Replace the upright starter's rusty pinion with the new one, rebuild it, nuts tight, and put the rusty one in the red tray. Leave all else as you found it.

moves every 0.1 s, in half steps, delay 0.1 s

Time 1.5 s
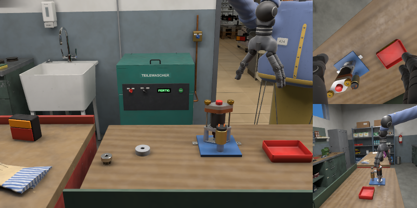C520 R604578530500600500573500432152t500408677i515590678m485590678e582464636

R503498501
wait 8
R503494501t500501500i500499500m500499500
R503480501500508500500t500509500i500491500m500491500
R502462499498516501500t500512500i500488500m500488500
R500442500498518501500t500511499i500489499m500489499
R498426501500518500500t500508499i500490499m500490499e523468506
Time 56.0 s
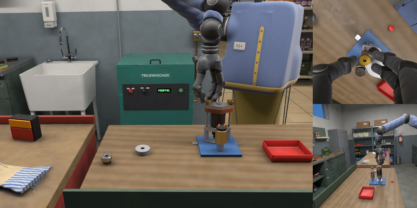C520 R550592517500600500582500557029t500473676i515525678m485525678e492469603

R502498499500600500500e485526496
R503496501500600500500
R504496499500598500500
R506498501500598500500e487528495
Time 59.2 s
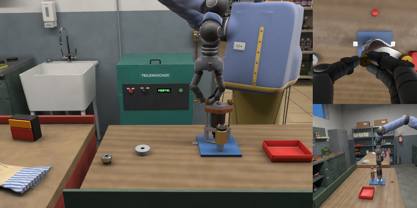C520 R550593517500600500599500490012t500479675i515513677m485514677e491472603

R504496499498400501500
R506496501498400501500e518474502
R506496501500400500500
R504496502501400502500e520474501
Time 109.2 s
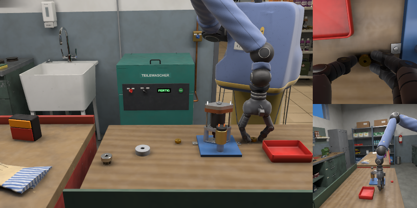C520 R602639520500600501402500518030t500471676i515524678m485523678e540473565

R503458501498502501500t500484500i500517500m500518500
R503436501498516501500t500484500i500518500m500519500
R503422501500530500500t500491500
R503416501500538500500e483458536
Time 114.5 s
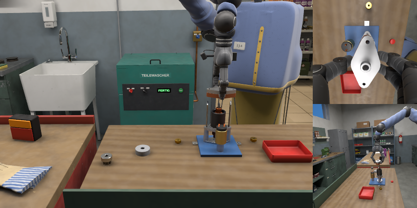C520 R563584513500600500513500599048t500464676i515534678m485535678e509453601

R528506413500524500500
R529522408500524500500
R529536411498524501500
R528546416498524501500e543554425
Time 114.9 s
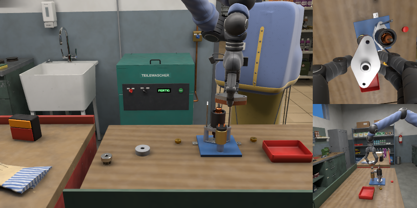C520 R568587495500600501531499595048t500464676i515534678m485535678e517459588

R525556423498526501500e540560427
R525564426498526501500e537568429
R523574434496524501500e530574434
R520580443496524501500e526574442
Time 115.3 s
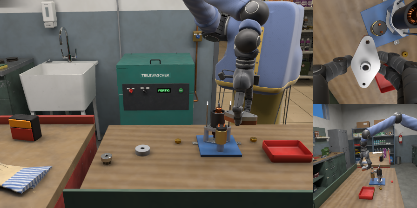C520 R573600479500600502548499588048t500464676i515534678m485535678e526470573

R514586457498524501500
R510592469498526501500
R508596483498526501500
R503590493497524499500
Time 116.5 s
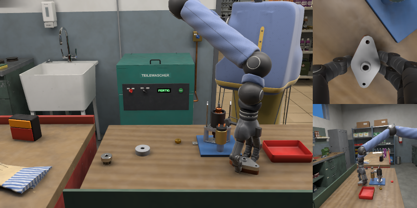C520 R576639470500600500573500568048t500464676i515534678m485535677e529502557

hold
Rt500522494i500483496m500483496
Rt500508498i500494499m500494499
R503496501t500499500i500501500m500501500
Rt500498500i500502500m500502500
Rt500497500i500503500m500503500
Rt500497500i500504500m500504500
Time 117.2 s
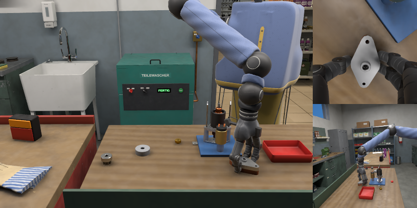C520 R576639470500600500573500568052t500461676i515536678m485536678e529503557

Rt500493500i500508500m500507500
R501494502t500496500i500505500m500504500
R501480502t500490500i500511500m500511500
R503460501
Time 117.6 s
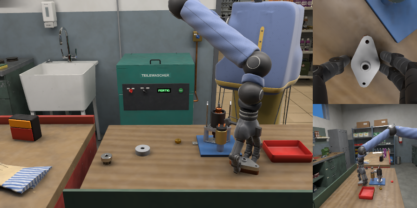C520 R576639470500600500573500568064t500456676i515542678m485542678e529502557

R503436501500492500500m500507500
R502418503500482500500
R501400509500470500500e513426523
R500396517501458502500
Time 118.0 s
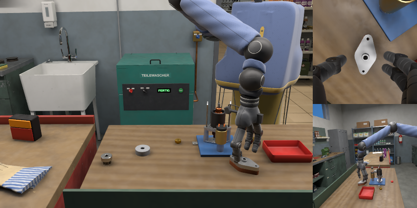C520 R576625470500600500567500574079t500449676i515550678m485550678e529494560

R496396527501452502500
R494402538502452499500
R488408549502452499500
R483414560500452500500
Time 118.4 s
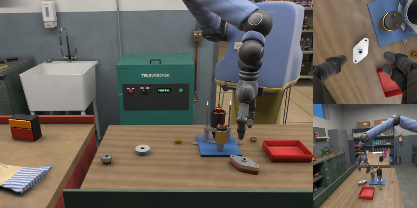C520 R574604476500600500538500592079t500449676i515550678m485550678e529476568

R482424570500452500500e483424564
R482432580503452501500e481428568
R479444587503452501500e475438570
R475458592503450501500
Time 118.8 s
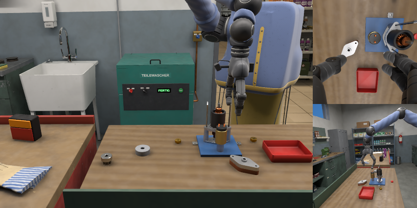C520 R570589491499600499504501600079t500449676i515550678m485550678e525459582

R473476596503450501500
R474492594502452499500
R480512578502452499500
R485530561503454501500e481494525
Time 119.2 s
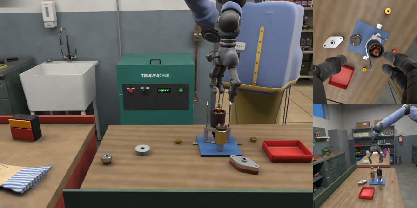C520 R564585508500600499473501596079t500449676i515550678m485550678e517449598

R495550532503464501500e492510496
R502562513503476501500e492526477
R502572503e488540465
R501574502500498500500e485544464
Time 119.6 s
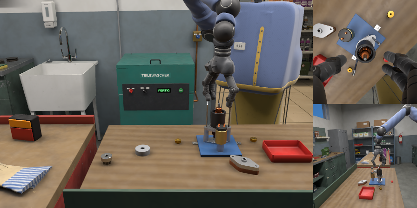C520 R562596516500600500447499585079t500449676i515550678m485550678e514450599

R501576502e485548464
R501574502e485552464
R504568502e468570466
R504560499e461572471
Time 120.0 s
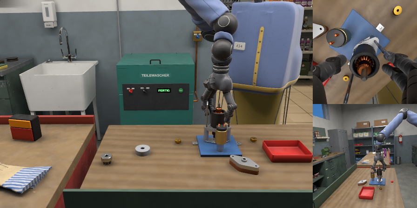C520 R561610517500600501447499585079t500449676i515550678m485550678e512459592

R503546501e474554479
R503532501
R504520502
R503514501
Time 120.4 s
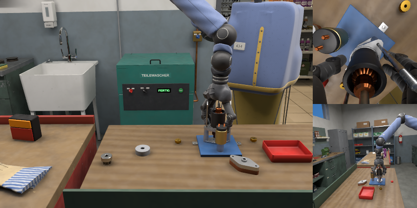C520 R562622517500600500447500585079t500449676i515550678m485550678e507470587

R503508501
hold
hold
hold
R503496501500498500500t500505500i500495500m500495500
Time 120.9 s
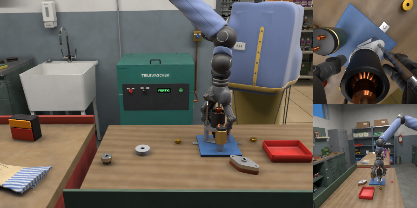C520 R562624517500600500447500585079t500449676i515550678m485550678e507472586

hold
Rt500505500i500495500m500495500
Rt500505500i500495500m500495500
Rt500505500i500495500m500495500
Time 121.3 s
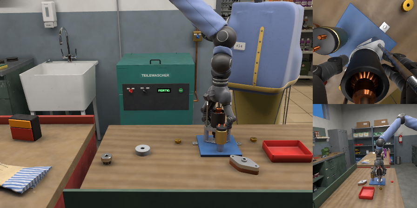C520 R562623517500600500447500585069t500453676i515545678m485546678e507471586

Rt500505500i500499500m500495500
Rt500499500m500495500
Rm500495500
Rt500507499i500494499
Rt500526494i500481496m500483496
Rt500541486i500469492m500471492
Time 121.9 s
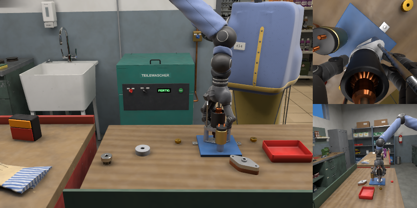C520 R562623517500600500447500585066t500454676i515545678m485540678e507471587

Rt500545483i500465491m500467490
R503488501t500545482i500464490m500466489
R503478501t500544483m500465489
R503458501
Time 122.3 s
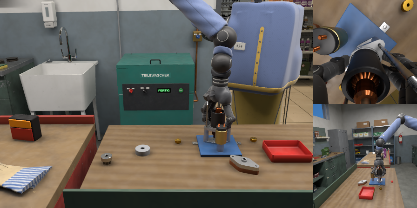C520 R562623517500600501447500585060t500458676i515543678m485539678e507471586

R503440501
R503430501
R503420501e508460526
R503420501e511458527
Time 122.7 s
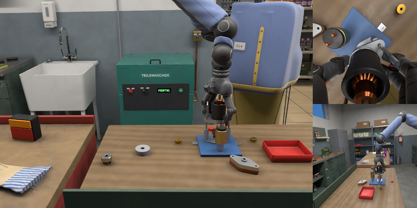C520 R562613517500600500447500585060t500458676i515543678m485539678e507466590

R503424501e510464525
R503430501500500500500e510468525
R503430501e510468525
R503430501e510468525
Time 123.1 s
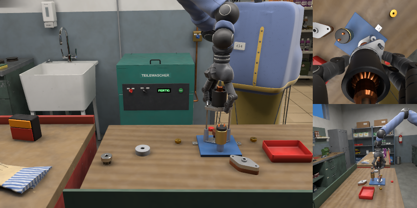C520 R562599516500600500447500585060t500458676i515543678m485539678e508458597

R500432500e508472523
R487440499e504476524
R468450495e497484524
R438466491e484494523
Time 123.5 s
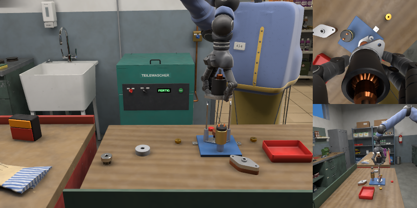C520 R560588516500600500447500585060t500458676i515543678m485539678e510451602

R416480489e477504523
R401496489e472510519
R397504487e456532513
R399512486e445550508
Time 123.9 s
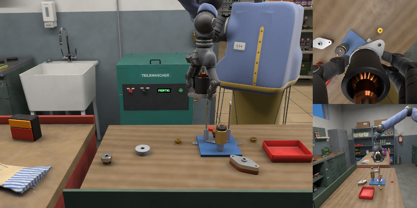C520 R541586514500600500447500585060t500458676i515543678m485539678e505451608

R400518488e438564505
R402524487e443564505
R405528487e445570501
R407534488e448572499
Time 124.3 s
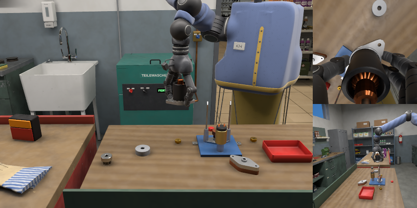C520 R522591511501600500447500585060t500458676i515543678m485539678e492462610

R410540488e456566496
R417548488e457574493
R426554490
R441556491
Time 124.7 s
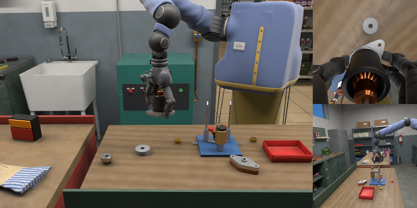C520 R501603508501600501447500585060t500458676i515543678m485539678e482477610

R459550494
R482538498
R494526499
R502510499
